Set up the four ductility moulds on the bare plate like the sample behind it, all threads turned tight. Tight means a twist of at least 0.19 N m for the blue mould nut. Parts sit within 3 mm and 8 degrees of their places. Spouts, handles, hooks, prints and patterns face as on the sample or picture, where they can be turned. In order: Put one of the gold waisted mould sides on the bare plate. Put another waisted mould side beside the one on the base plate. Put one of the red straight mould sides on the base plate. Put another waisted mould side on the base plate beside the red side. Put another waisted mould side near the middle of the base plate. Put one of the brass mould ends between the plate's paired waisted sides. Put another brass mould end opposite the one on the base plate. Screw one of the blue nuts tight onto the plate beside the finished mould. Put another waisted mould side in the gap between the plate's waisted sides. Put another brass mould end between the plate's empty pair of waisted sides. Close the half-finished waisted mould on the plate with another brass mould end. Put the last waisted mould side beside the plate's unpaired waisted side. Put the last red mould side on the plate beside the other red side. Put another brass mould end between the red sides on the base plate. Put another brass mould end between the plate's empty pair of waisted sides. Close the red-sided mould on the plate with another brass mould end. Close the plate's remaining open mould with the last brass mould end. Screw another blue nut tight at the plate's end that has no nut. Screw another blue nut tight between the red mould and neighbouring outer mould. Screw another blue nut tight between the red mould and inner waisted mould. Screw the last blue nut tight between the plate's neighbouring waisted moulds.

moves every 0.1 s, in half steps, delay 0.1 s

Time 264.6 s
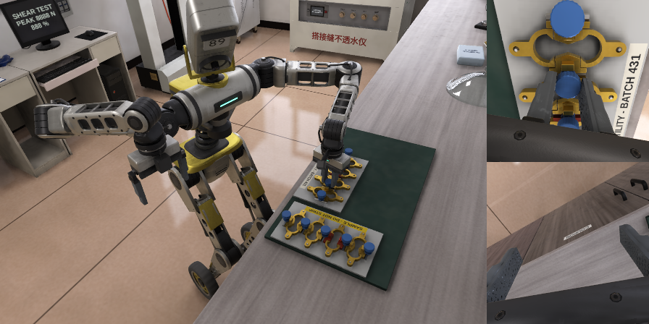C539 R437649410500600500575500566110e372609436 L554708468500600500439500579026e580644535

L500500500500608500500
L500500500502608501500
L500500500502610501500e499494497
L500500500500610500500
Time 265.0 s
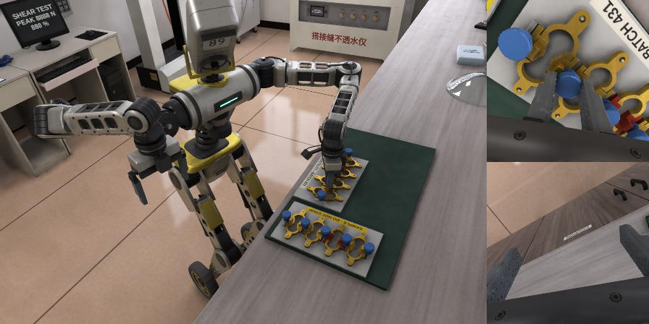C539 R437649410500600500575500566110e372609436 L554708468500600500518500598026e580644535

L500500500500608500500
L500500500500608500500
L500500500500584500500
L500500500500542500500
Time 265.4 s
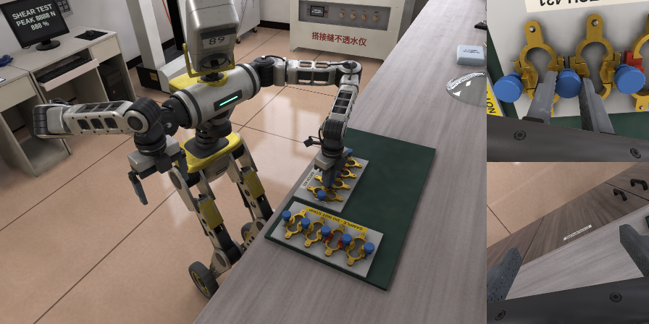C539 R437649410500600500575500566110e371609436 L554708468500600500582500557027e580643535

hold
hold
L500500500500488500510
L500500500500470500509
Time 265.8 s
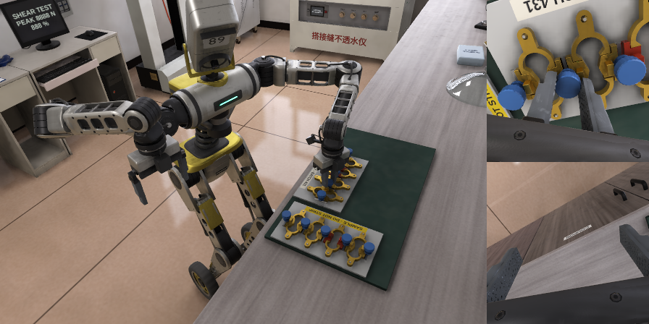C539 R437649410500600500575500566110e371609436 L554708468500600500587500549028e580643535

L500500500501452498500
L500500500501446498500e501494498
L500500500500464500500
hold
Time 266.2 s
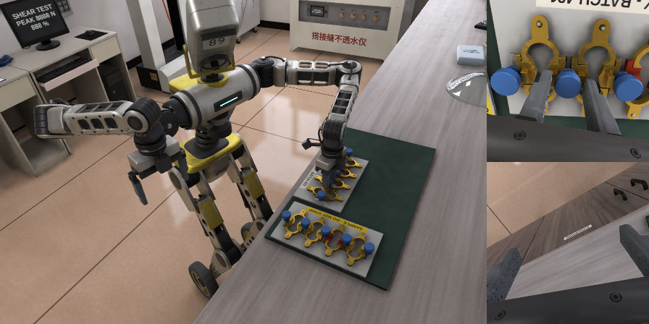C539 R437649410500600500576500566110e372609436 L554709468501600500566500576035e580643535

hold
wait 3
L500500500500500500465
hold
hold
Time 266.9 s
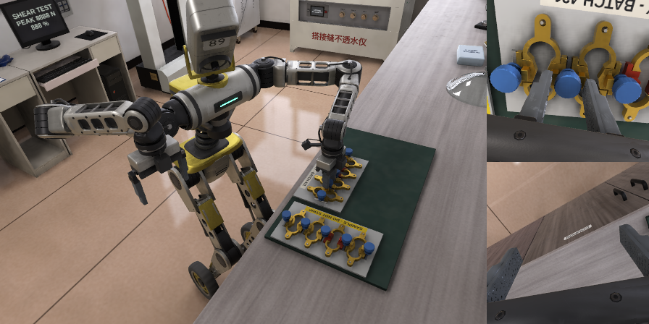C539 R437649410500600500575500566110e372609436 L554708468500600500564500577035e580643535

hold
L500500500500506500500
L500500500500514500500
L500500500500532500500
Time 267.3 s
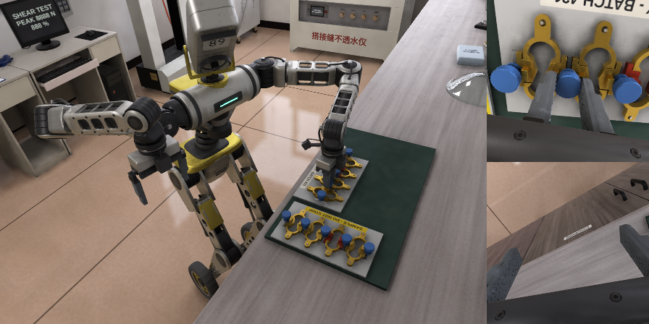C539 R437649410500600500575500566110e372609436 L554708468500600500565500576026e580643535

L500500500500554500500
L500500500500550500500
L500500500500528500500
hold
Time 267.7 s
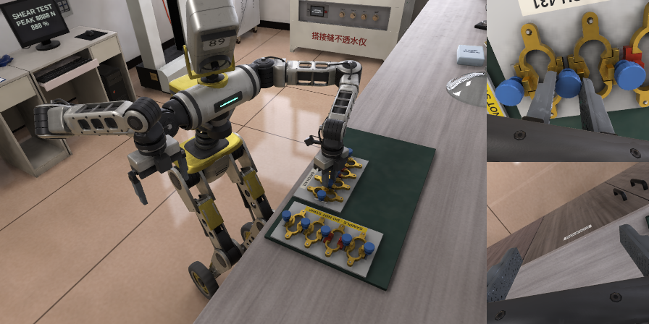C539 R437649410500600500575500566110e372609436 L554708468500600500584500554027e580643535

hold
L500500500500502500512
hold
hold
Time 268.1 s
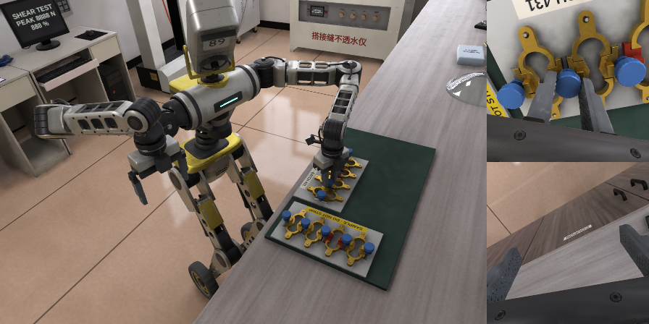C539 R437649410500600500575500566110e372609436 L554708468500600500586500551034e580643535

hold
L500496500
L500478500
L500458500
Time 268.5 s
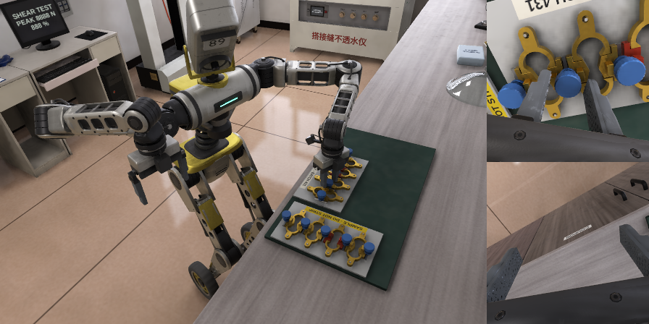C539 R437649410500600500575500566110e372609436 L554708468500600500587500550038e580643535

L494450506
L488450510
L483452516
L478452520
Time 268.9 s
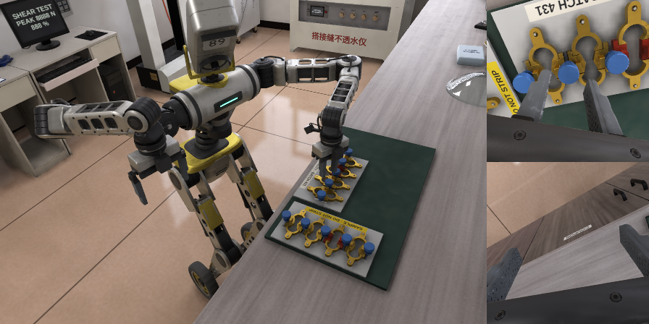C539 R437649410500600500575500566110e372609436 L553697470500600499587500550038e580639536

L474450523
L474452523e498468508
L480456516e499474506
L487464511e498482504
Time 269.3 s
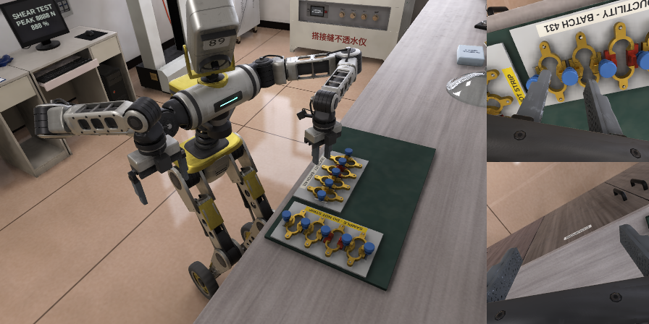C539 R437649410500600500576500566110e372609436 L547686475501600499587500550038e580633539

L494482506
L499494502
hold
hold
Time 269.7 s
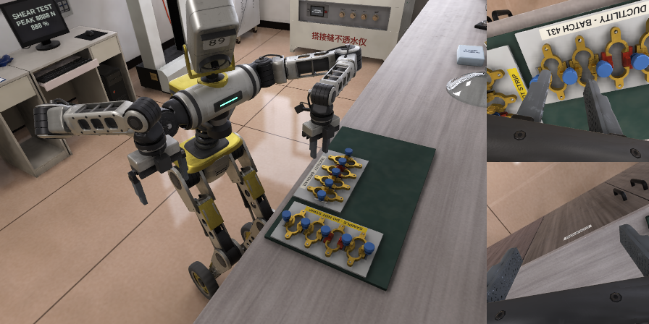C539 R437649410500600500575500566110e372609436 L546682476500600500587500550038e580631540

hold
hold
hold
hold
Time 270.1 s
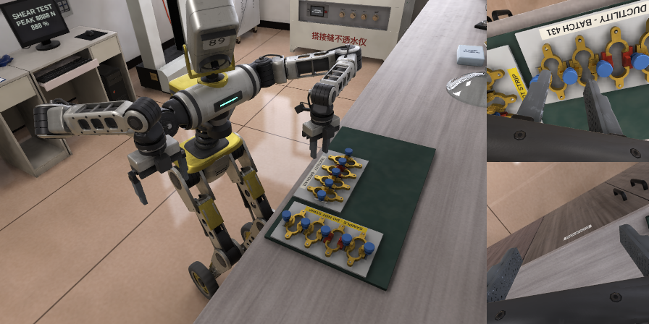C539 R437649410500600500575500566110e372609436 L546682476500600500587500550038e580631539

hold
hold
hold
hold
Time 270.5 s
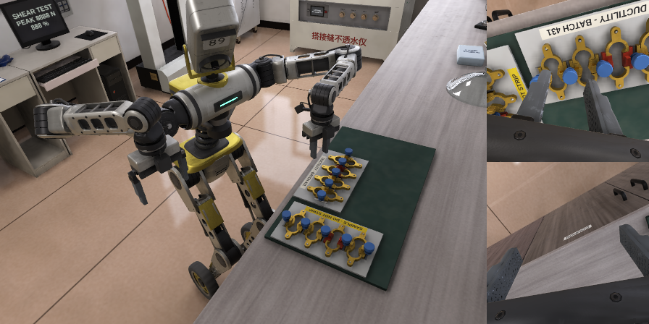C539 R437649410500600500575500566110e372609436 L546682476500600500587500550038e580631539

done
